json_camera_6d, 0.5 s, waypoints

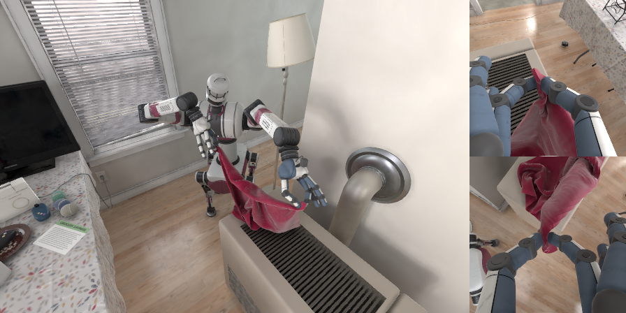R -90 -44 992, 50 84 22, -32 42 -85, 1, tips 0 -14 145, 23 78 145, 0 5 147, -23 78 145. L 203 153 696, 9 95 -30, -99 5 -13, 0, tips 0 -1 141, 23 -78 145, 0 -17 146, -23 -78 145. Camera 1615, -3 -82 -57
{"right": {"position": [-0.090, -0.044, 0.992], "rotation": [0.803, -0.353, -0.480, -0.321, 0.421, -0.848], "gripper": 0.001, "thumb": [0.000, -0.014, 0.145], "index": [0.023, 0.078, 0.145], "middle": [0.000, 0.005, 0.147], "ring": [-0.023, 0.078, 0.145]}, "left": {"position": [0.203, 0.153, 0.696], "rotation": [0.112, -0.304, -0.946, -0.990, 0.050, -0.133], "gripper": 0.000, "thumb": [0.000, -0.001, 0.141], "index": [0.023, -0.078, 0.145], "middle": [0.000, -0.017, 0.146], "ring": [-0.023, -0.078, 0.145]}}

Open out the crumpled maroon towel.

{"right": {"position": [-0.091, -0.059, 0.987], "rotation": [0.803, -0.358, -0.477, -0.316, 0.423, -0.849], "gripper": 0.000, "thumb": [0.000, 0.003, 0.138], "index": [0.023, 0.078, 0.145], "middle": [0.000, -0.019, 0.133], "ring": [-0.023, 0.078, 0.145]}, "left": {"position": [0.193, 0.147, 0.680], "rotation": [0.062, -0.362, -0.930, -0.996, 0.042, -0.083], "gripper": 0.000, "thumb": [0.000, -0.022, 0.126], "index": [0.023, -0.078, 0.145], "middle": [0.000, 0.024, 0.120], "ring": [-0.023, -0.077, 0.146]}}
